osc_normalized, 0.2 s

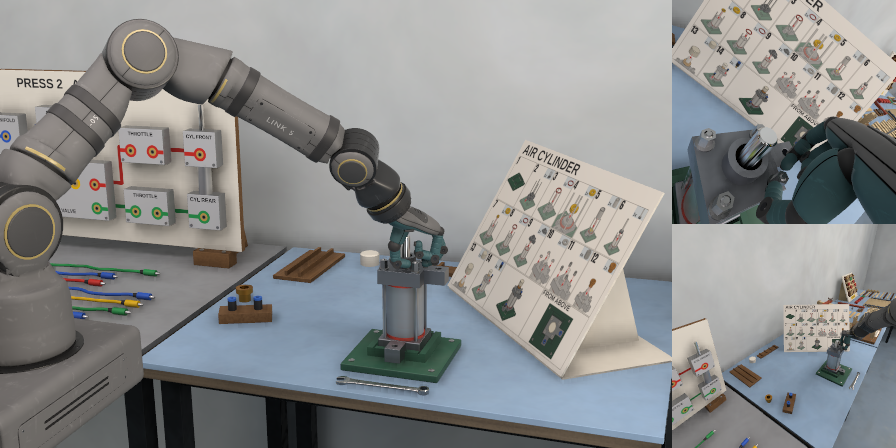R 477 -384 949, 13 11 -99, 57 -82 -2, 8, tips 16 24 91, 15 53 92, 6 37 55. Base. Camera -850 -769 1414, 90 35 -27, 35 -94 -2

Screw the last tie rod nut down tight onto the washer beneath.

[-0.004, 0.003, -0.016, 0.000, -0.015, 0.635, 0.81, 0.000, 0.007, 0.000, 0.000, 0.000, 0.000, 0.000, -0.001, 0.018, 0.000, 0.000, 0.000]
